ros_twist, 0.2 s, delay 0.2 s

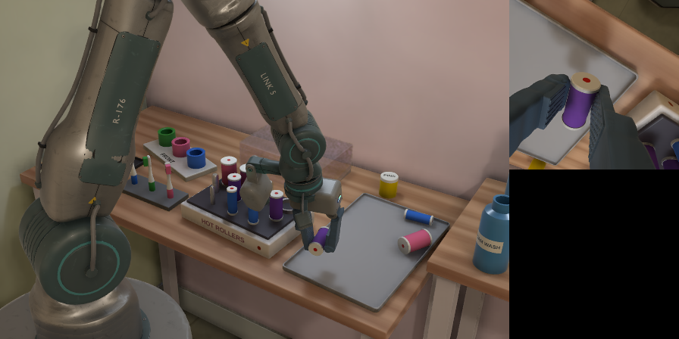R 439 -132 77, 24 1 -97, -24 97 -5, 27. Base. Camera -367 -624 780, 68 53 -51, 60 -80 -2

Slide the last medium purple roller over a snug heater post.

twist: {linear: {x: 0.010, y: 0.066, z: 0.067}, angular: {x: -0.47, y: 0.11, z: 0.45}}
gripper: {position: 0.001}
cmd_vel: {linear: {x: 0.000, y: 0.000}, angular: {z: 0.00}}
